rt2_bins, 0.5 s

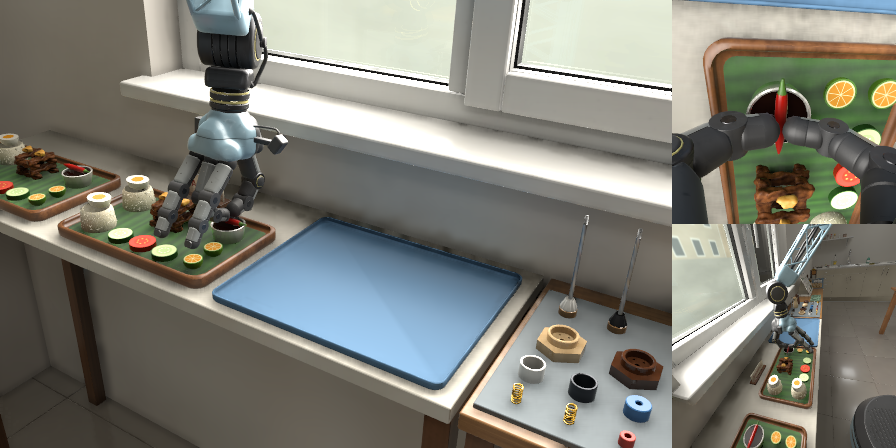R 726 -105 852, -12 1 -99, -99 10 12, 2, tips 0 -16 158, 30 112 167, 0 9 160, -30 112 167. Camera -68 -688 1336, 80 39 -45, 45 -89 2

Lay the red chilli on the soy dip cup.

0 123 127 153 128 127 128 212 128 119 128 128 137 122 128 139 128 128 137 122
